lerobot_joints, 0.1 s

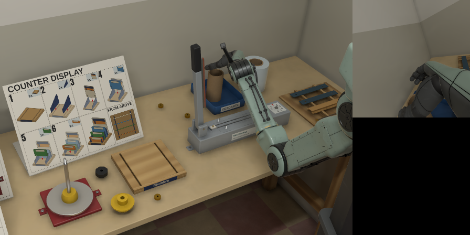R joints -18 29 88 -22 -55 90, 844 202 170, 66 54 -53, 64 -77 1, 84, tips 20 4 149, 27 107 150, 5 107 150, -16 107 146. Torso joints 574. Camera -740 520 1101, 80 -8 -60, -7 -100 4
{"j1.pos": -17.5, "j2.pos": 29.2, "j3.pos": 87.8, "j4.pos": -21.9, "j5.pos": -55.0, "j6.pos": 90.2, "grip.pos": 73, "thumb_x.pos": 19.7, "thumb_y.pos": 3.6, "thumb_z.pos": 148.9, "index_x.pos": 27.5, "index_y.pos": 107.3, "index_z.pos": 150.3, "middle_x.pos": 5.0, "middle_y.pos": 107.0, "middle_z.pos": 150.2, "ring_x.pos": -16.3, "ring_y.pos": 107.4, "ring_z.pos": 145.9, "t1.pos": 574.4}

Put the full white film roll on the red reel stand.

{"j1.pos": -14.7, "j2.pos": 31.2, "j3.pos": 88.2, "j4.pos": -18.9, "j5.pos": -56.6, "j6.pos": 86.9, "grip.pos": 89, "thumb_x.pos": 19.7, "thumb_y.pos": -6.4, "thumb_z.pos": 148.9, "index_x.pos": 27.5, "index_y.pos": 118.2, "index_z.pos": 150.3, "middle_x.pos": 5.0, "middle_y.pos": 118.0, "middle_z.pos": 150.2, "ring_x.pos": -16.3, "ring_y.pos": 118.4, "ring_z.pos": 145.9, "t1.pos": 574.3}
